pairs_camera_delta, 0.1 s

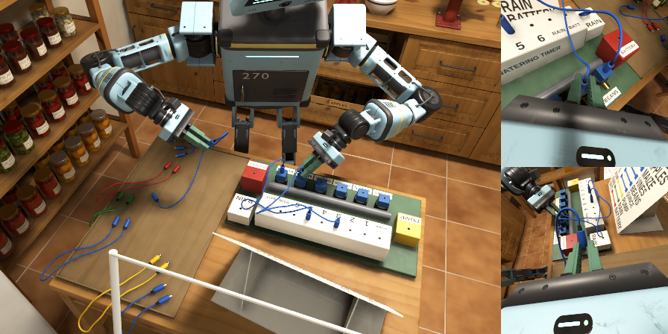R -126 -65 1140, 80 57 20, -32 69 -65, 13. L 163 14 1254, -70 68 22, -44 -66 61, 12. Base. Camera 1023, 1 -68 -73

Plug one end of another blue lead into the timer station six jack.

R: position x=+8 y=+5 z=+1 rotation rx=-0.2 ry=+1.0 rz=-0.3 grip=-13 | L: position x=+0 y=+6 z=+6 rotation rx=+0.8 ry=+0.5 rz=-0.5 grip=-12 | base forward=+0 left=+0 turn_left=+0.0
